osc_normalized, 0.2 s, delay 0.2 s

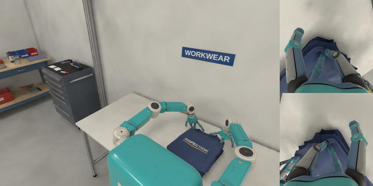R 658 -97 100, 20 22 -95, -97 -11 -22, 0, tips 0 -4 125, 75 0 122, 0 9 126, -85 0 118. L 662 123 89, 20 -20 -96, 98 7 19, 0, tips 0 1 123, 75 0 121, 0 -8 128, -76 0 121. Base. Camera -379 -365 1014, 60 64 -48, 71 -70 -4

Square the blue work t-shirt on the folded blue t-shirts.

[0.038, 0.004, 0.003, 0.003, -0.037, -0.013, 0.45, 0.000, -0.078, 0.011, 0.023, 0.000, -0.018, 0.000, 0.092, 0.020, 0.000, 0.000, 0.000, 0.036, 0.001, 0.003, 0.009, -0.026, 0.013, 0.43, 0.000, 0.081, 0.008, 0.036, 0.000, -0.028, 0.000, -0.108, 0.016, -0.023, 0.000, -0.020, 0.000, 0.000, 0.000]
